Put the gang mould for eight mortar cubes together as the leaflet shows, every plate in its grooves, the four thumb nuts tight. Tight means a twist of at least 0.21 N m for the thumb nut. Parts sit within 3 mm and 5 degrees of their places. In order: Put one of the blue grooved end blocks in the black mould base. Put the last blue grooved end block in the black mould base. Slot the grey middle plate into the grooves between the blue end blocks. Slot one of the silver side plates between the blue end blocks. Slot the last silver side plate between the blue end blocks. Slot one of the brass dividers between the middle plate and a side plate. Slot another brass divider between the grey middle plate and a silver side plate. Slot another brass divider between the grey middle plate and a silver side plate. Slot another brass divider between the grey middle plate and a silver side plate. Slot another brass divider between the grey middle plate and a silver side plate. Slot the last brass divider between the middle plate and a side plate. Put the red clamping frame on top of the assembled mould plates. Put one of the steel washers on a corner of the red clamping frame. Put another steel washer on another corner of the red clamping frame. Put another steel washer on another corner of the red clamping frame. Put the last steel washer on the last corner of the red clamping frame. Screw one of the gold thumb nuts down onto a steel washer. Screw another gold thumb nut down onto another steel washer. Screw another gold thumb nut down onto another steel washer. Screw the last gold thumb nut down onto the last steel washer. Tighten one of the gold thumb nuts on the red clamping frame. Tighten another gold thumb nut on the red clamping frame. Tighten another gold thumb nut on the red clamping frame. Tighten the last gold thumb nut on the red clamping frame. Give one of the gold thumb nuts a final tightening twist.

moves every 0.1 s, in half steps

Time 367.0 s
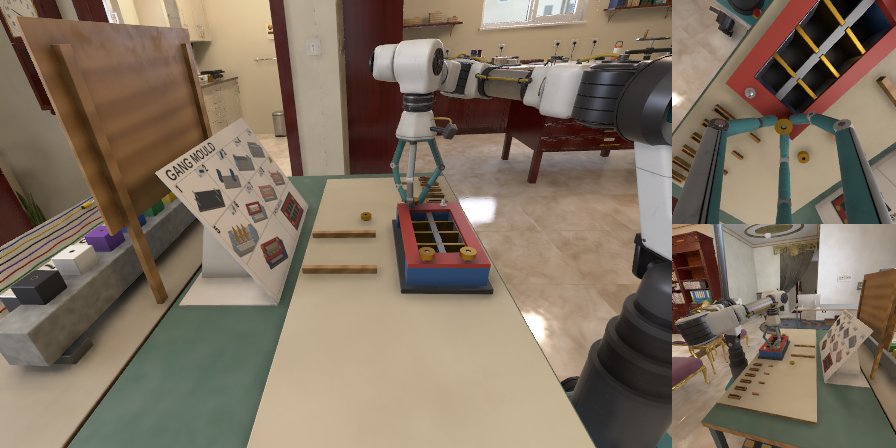C528 R540579428500600500401500485021t500482698i515507699m486509699e587522501

R501496498500638500500i450476470m547470470e505498503
R501496498499642502500t500537483i449480471m545466470
R499496497499644502500i447489472m540461471
R496494495499644502500i448500476m534455471
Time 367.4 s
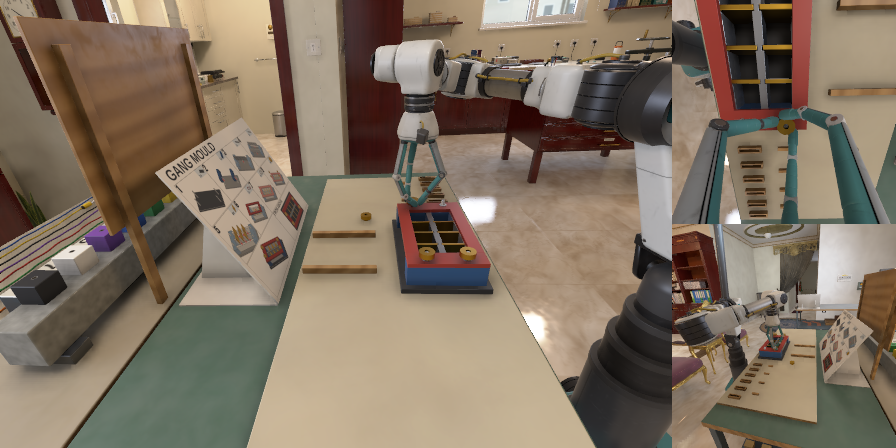C528 R542580429501600501426500567019t500488696i505484692m501518696e587522501

R490494494498644503500i463498480m533463473e504494500
R489492496499642502500m530462474e504492500
R488492498500644504500t500533485i464499481e509494505
R488492500500644504500t500532486i464499482m527463476e509498505
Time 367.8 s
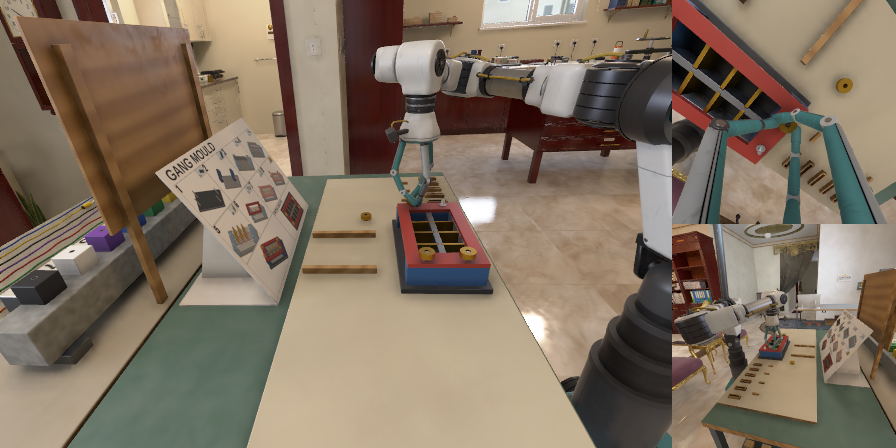C528 R542580427501600500499500600021t500488696i505483691m506519695e587522501

R487492502501644503500i465500482m525463477e505500503
R488492505501644503500t500531486i466500483m524463478e507496504
R492492507501640503500t500530487i466500484m524464479
R493492508501616503500i467501484m523464479
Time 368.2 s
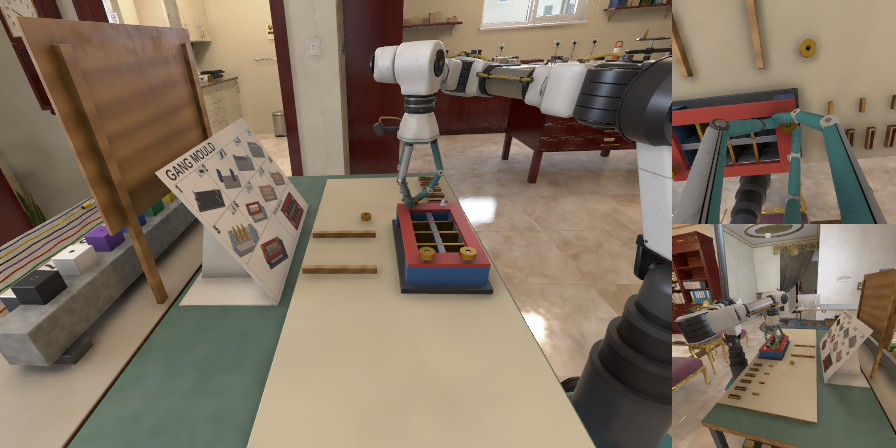C528 R541580426501600500566500575021t500488696i505483691m506519695e587521501

R497492510501588503500
R499492511502566501500i467501485m522464480
R500492512502558501500t500529488
R500492512502556501500i468501485
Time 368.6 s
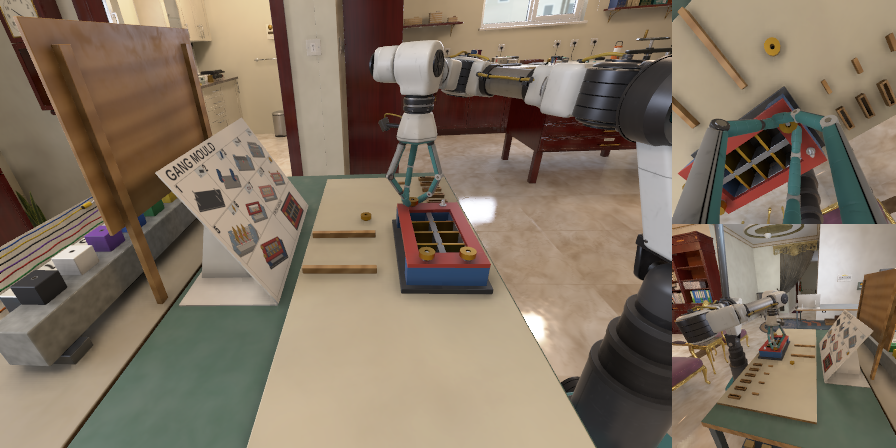C528 R540580426500600499596500529021t500488696i505483691m506519695e587521501

R502492513502556501500m522465481
R503492511502554501500t500528488i469502486m521465481
R505492512502554501500t500527489i470502487m520466483
R506492510501554498500t500526489i471503487m519466483
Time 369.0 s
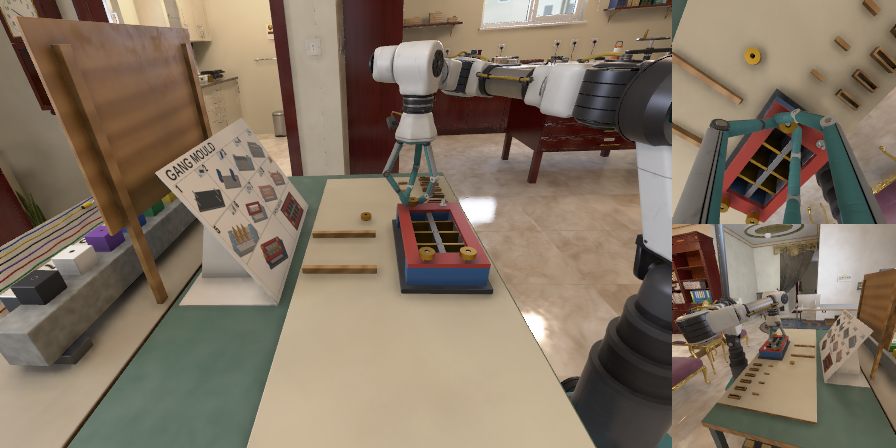C528 R540580426499600499600501498021t500488696i505483692m506519695e588522502

R506492510501554498500
R508492511501554498500t500525490i472503488m518467484
R509492509503554499500
R509492508503554499500
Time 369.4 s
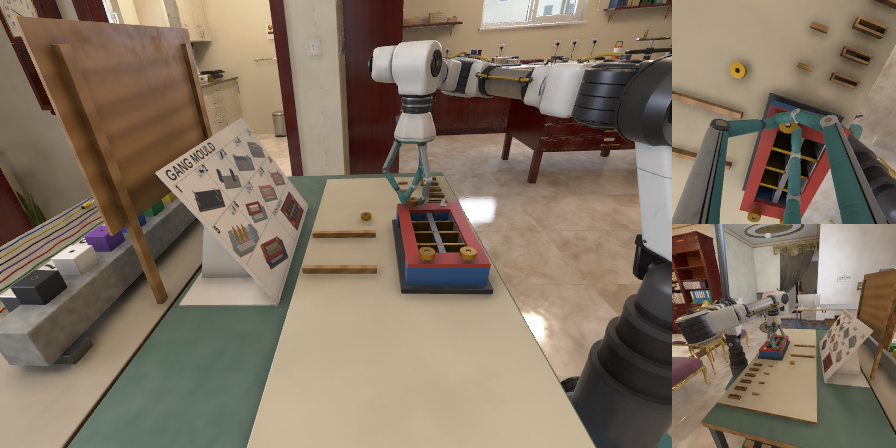C528 R539580427499600499594501467021t500488696i505483692m506519695e588522502

R509492508503554499500i472504488e502492501
R511492509501554498500
R512492507501554498500i472504489m517467485
R512494507501554498500t500524490m516467485
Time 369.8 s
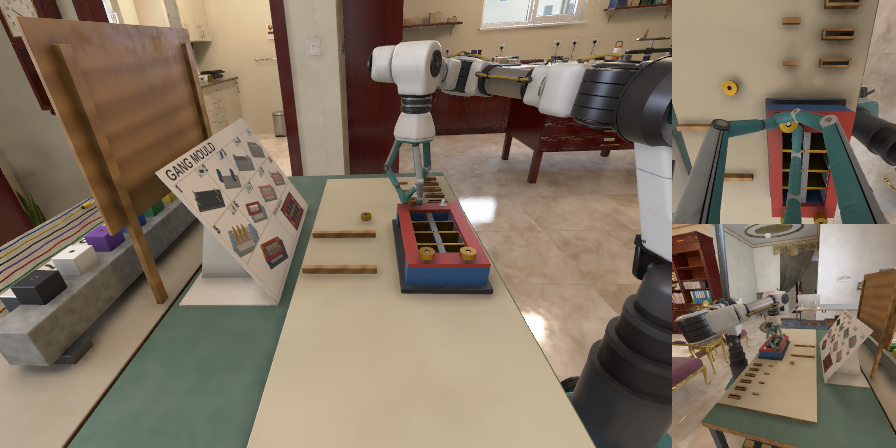C528 R539580427499600499580501439021t500488696i506483691m508519694e588521502

R513494505501554498500i473505490m514468486
R515494506501554498500t500522491i474506491m512469487
R516494504501552498500t500525491i471505490m514467487
R516494504501544498500i472505490m513468487
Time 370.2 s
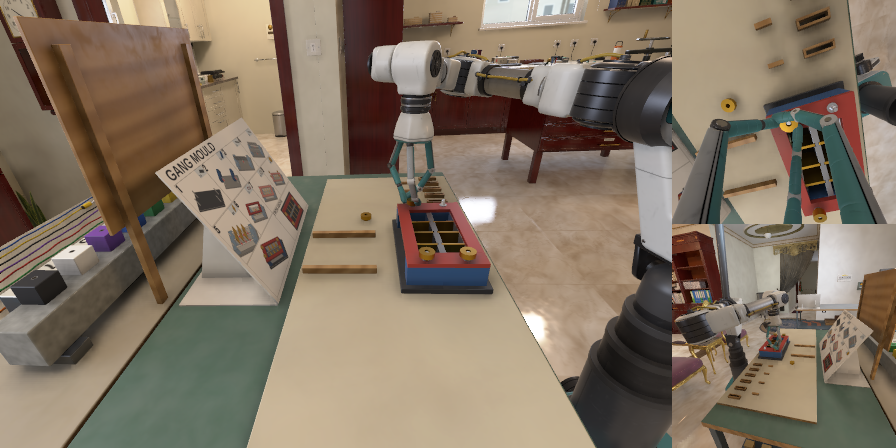C528 R538580427498600500560501420022t500488696i506482691m510519694e588521502

R517494503499532497500i473505491m512468488
R520494502500524496500t500522493i476507494m507470491
R505496498500500500500t500518494i480510496m502473494
Rm503472494
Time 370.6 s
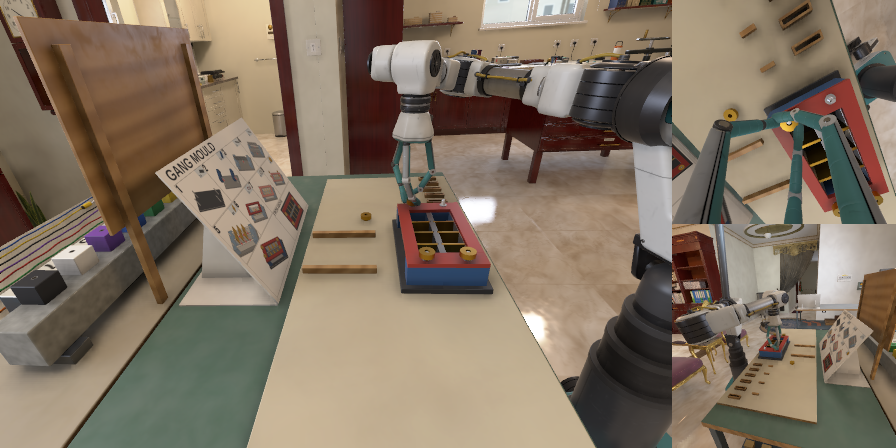C528 R538580428498600500545501411022t500489697i506482692m512519694e587521501

Rt500519493i479509495
Rt500519494
Rm505471493
Ri482502495m509478493
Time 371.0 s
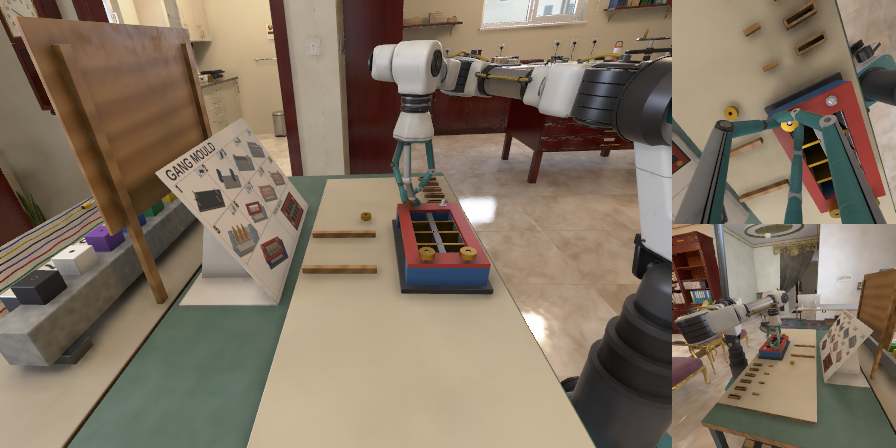C528 R538580428497600500548501412022t500490698i506483693m511520695e587521501

R514496499t500513495i486504497m505480494
R523496499t500499499i501512502m490488500
R525496500t500486502i516521506m475497504
R525496500t500484502i521524506m470501505
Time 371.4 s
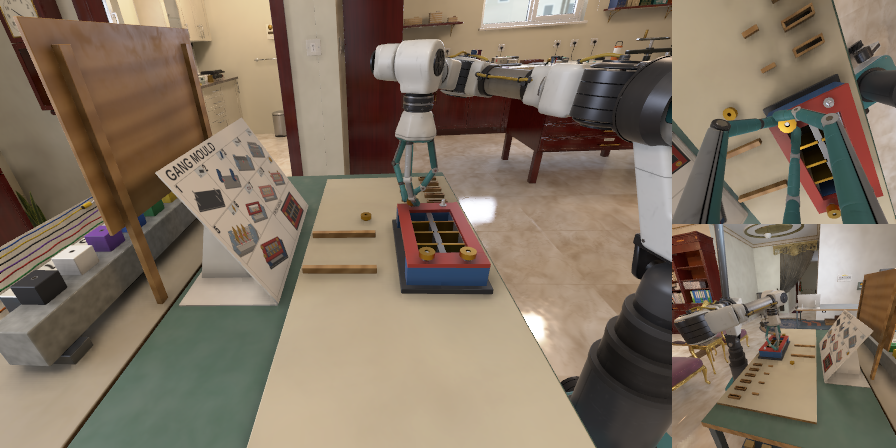C528 R540579428497600500548501412025t500481699i515489695m497519697e588521502

Rt500487501i520527507m471501504
Rt500495500i506521502m481495501
Ri499510501m493494500
Ri497503500m501495500
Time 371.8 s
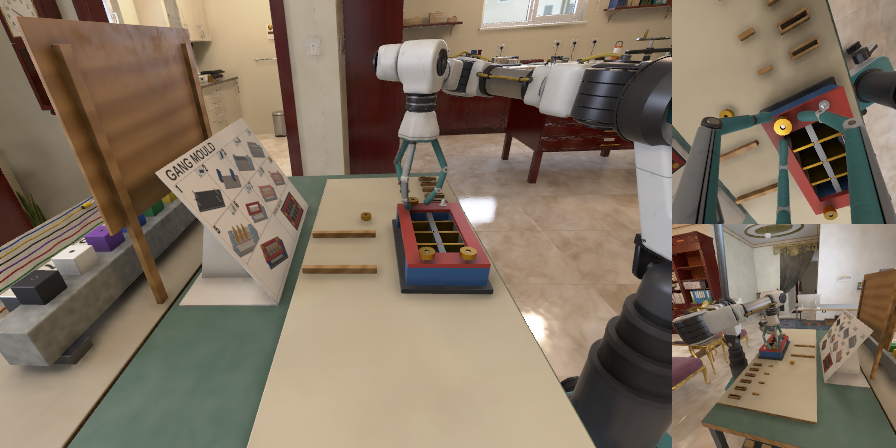C528 R541580428498600500548501412046t500473699i525516700m473514699e589521502

Ri498498500
Rm502500500
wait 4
R501496498
hold
hold
R501496498
hold
hold
hold
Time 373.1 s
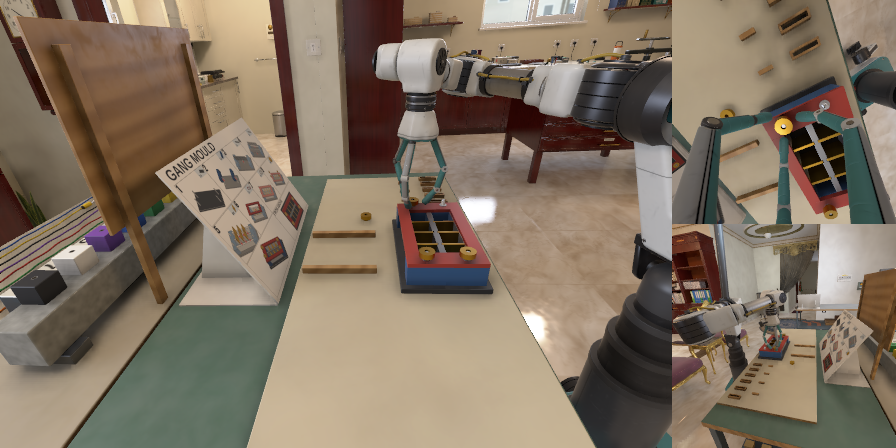C528 R540579428498600500548501412042t500473699i524514699m476514699e588521502

R501478498502492501500t500501500i498499500m501499500
R500460500502480501500t500505499i493496498m507496498
R488450505502456501500t500501500i499500500m501500500
R475454511501432498500
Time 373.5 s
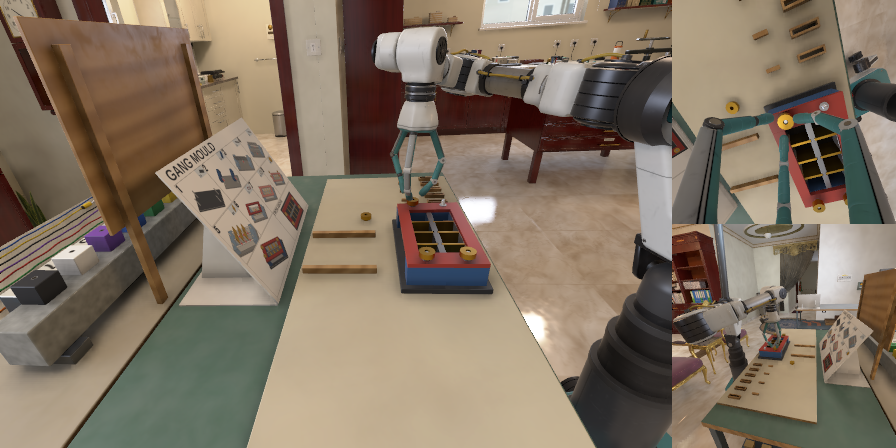C528 R539574429497600500561502421036t500475699i520512699m480512699e588520502

R461466520501414498500i504502501
R451476525503404499500
R446486527503400499500i501500500e493494496
R445490529502398501500
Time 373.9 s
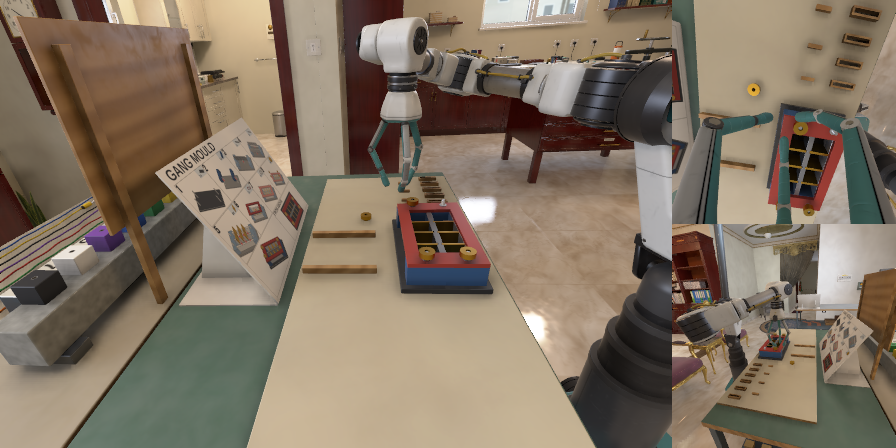C528 R531570433499600500593501464040t500474699i523513699m478513699e586520500

R445498529502398501500
R445504529502396501500
R447514525502396501500
R450522525502396501500
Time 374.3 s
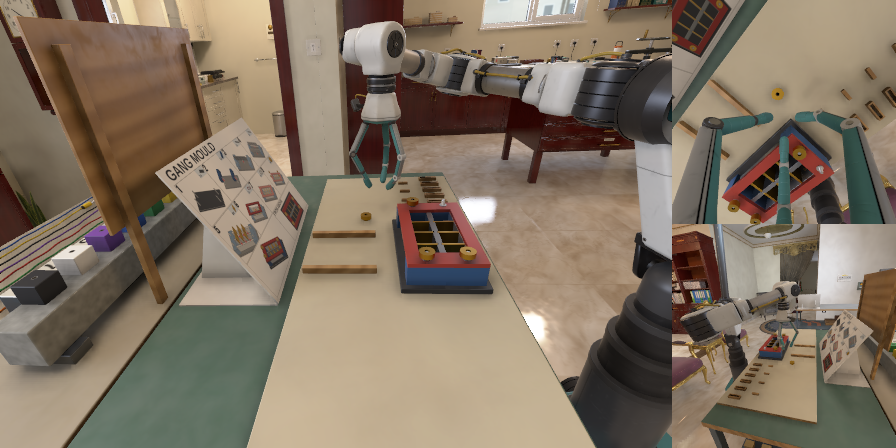C528 R523571438499600500599501516040t500474699i523513699m478513699e584520499

R459534520502398501500
R467544518502398501500
R476552514502400501500
R482554508502402501500
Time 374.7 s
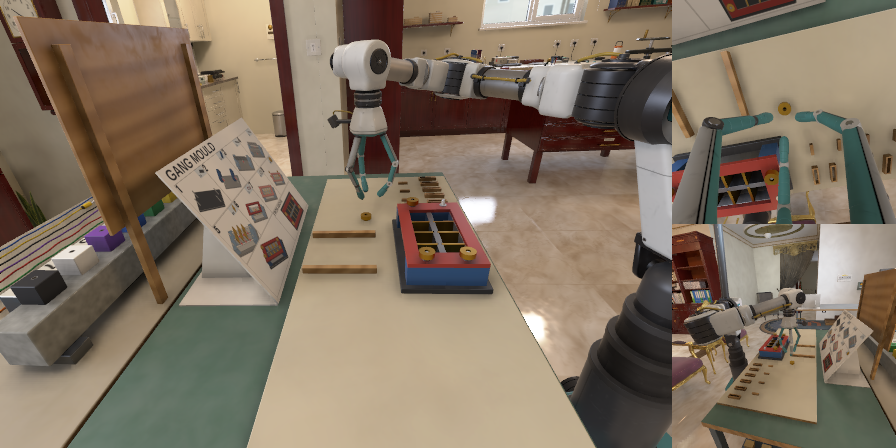C528 R516579442500600500568500574040t500474699i523513699m478513699e582522499

R488550505502412501500e503508502
R495546502502422501500
R498536499502440501500
R501530498500454500500
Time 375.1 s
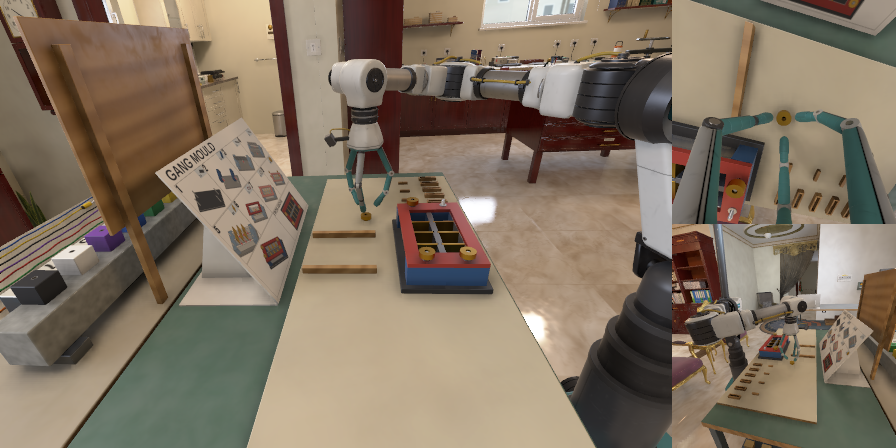C528 R514587442500600501530500595040t500474699i523513699m478513699e582523499

R503518499500472500500
hold
hold
hold
hold
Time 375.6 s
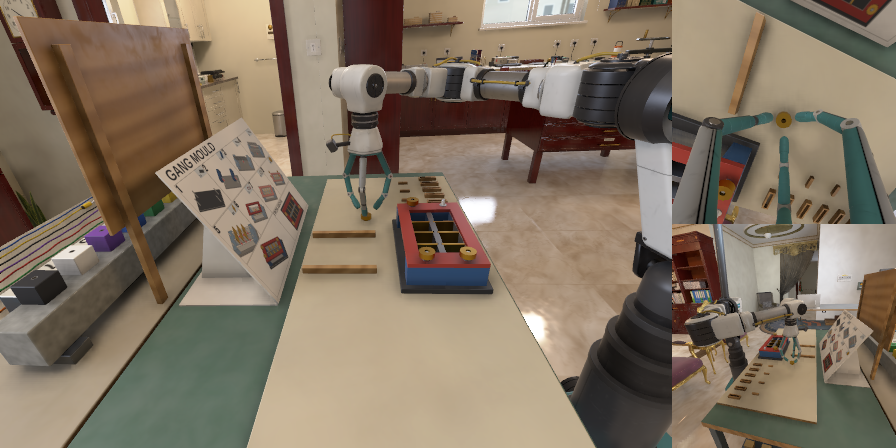C528 R514589442500600500521500598040t500474699i523513699m478513699e582524499

hold
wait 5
R501508498
R501518498500502500500
R501526498
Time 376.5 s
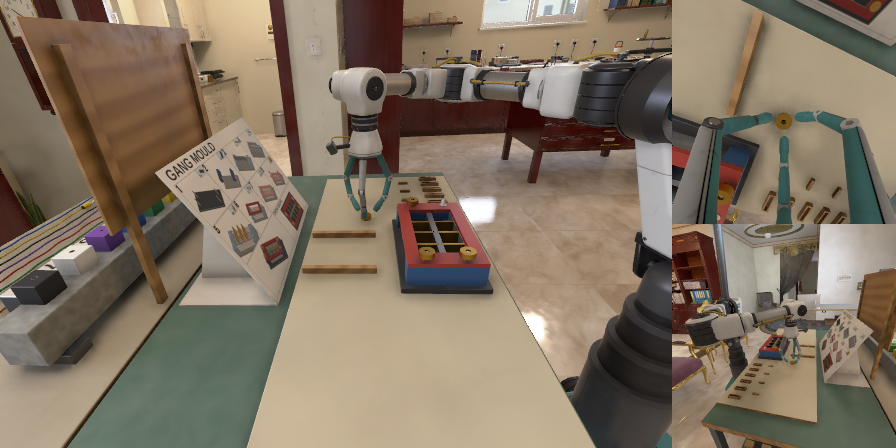C528 R514591442500600500522500598040t500474699i523513699m478513699e582524499

R501524498
hold
R501506498
hold
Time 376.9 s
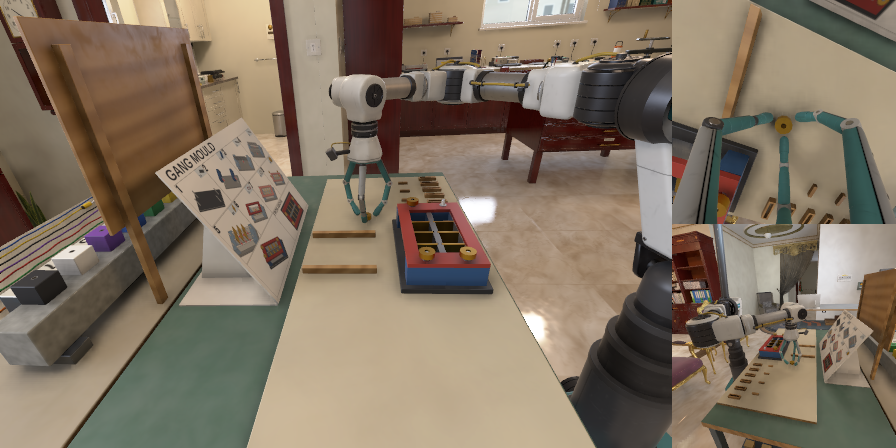C528 R514594442500600500522500597040t500474699i523513699m478513699e582525499

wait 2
R504498497t500502500i498499500m502499500
R504500497498500499500t500508500i493496500m507496500
Rt500511500i490494500m510494500
Rt500511500i490494500m510494500
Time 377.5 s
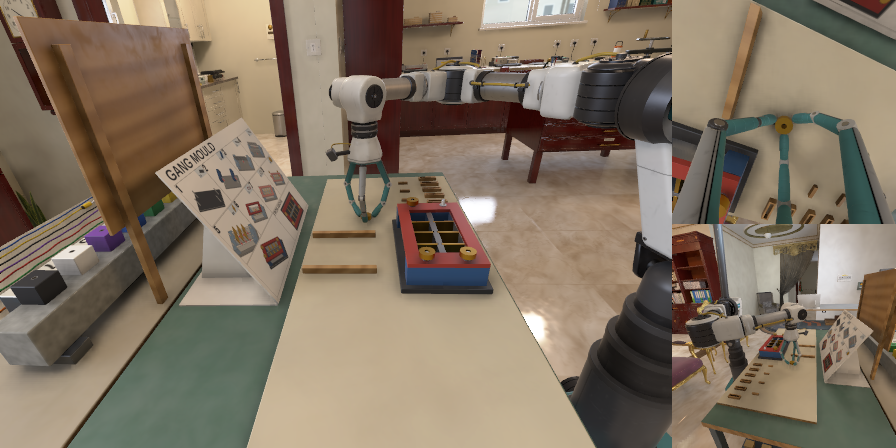C528 R514594442500600500522500597025t500481699i517510699m484510699e583526499

Rt500502500i499499500m501499500
Rt500507497i490494496m509494496
Rt500514494i480489491m519489491
Rt500520492i474485488m525486488
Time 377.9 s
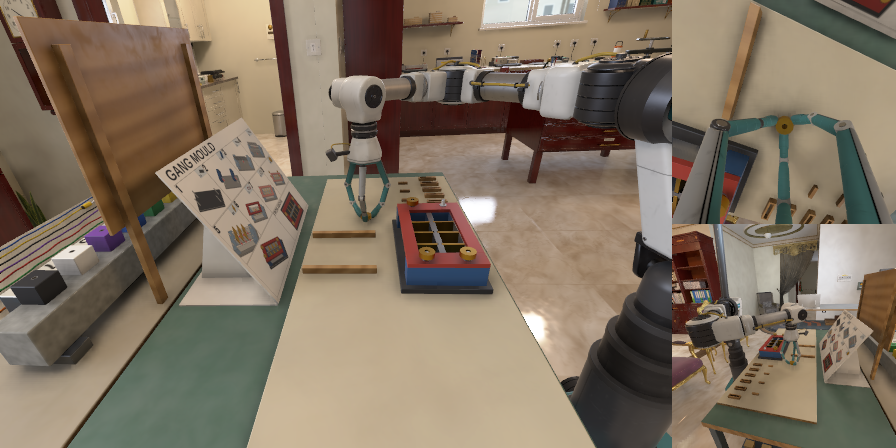C528 R514595442500600499523501597021t500484699i515509699m486508699e583526499

R502498497t500519493
hold
Rt500517494i475484488m524487490
Rm524488490
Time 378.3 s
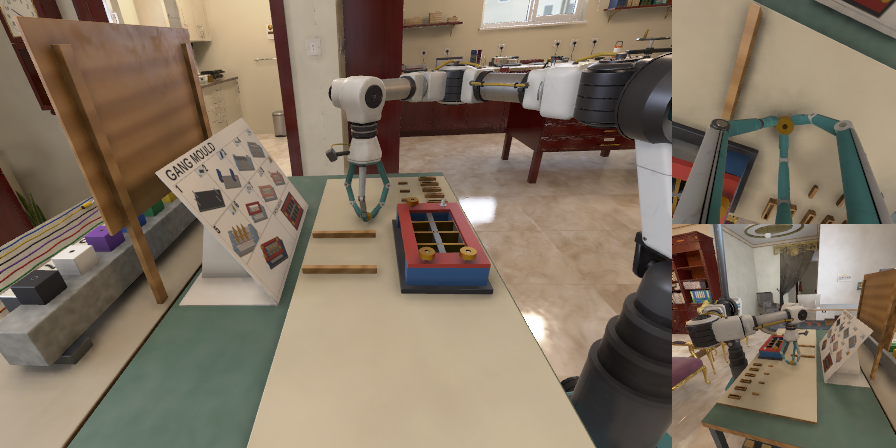C528 R514595442500600499523500597021t500484698i515509699m486508699e583526499

R503494499
R503482499500496500500
R504466497500488500500
R505448496502466501500
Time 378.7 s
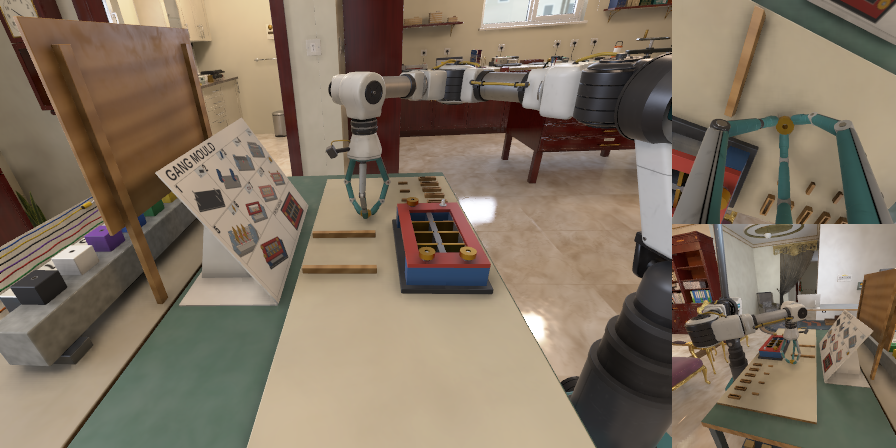C528 R514592442500600499519501598021t500484698i515509699m486508699e583525499

R510436494502444501500
R518426492500420500500
R529422489500406500500
R546426484500396500500
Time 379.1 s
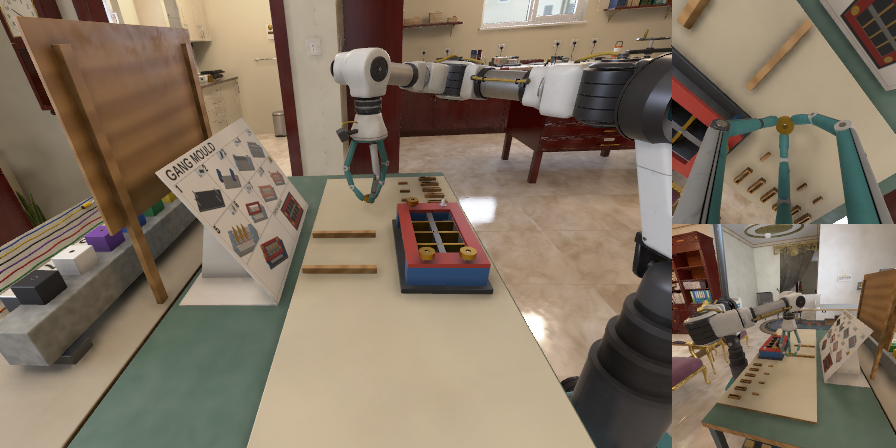C528 R517580441500600500473500596021t500484698i515509699m486508699e583523499

R560436479500394500500
R571450476500392500500e528484516
R579464473500392500500e529488514
R583476471500392500500m524489490
